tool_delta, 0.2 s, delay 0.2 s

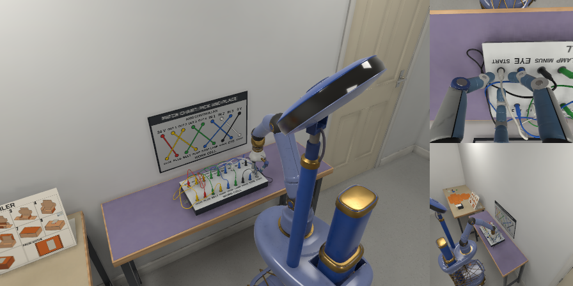R 184 1061 1240, 0 100 0, -100 0 9, 28, tips 0 -22 147, 19 11 147, -19 11 147. Base. Camera 1157, -3 57 82, 100 6 0

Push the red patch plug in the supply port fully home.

R500500434500500500499t500501500i500500500m500500500 B500500500
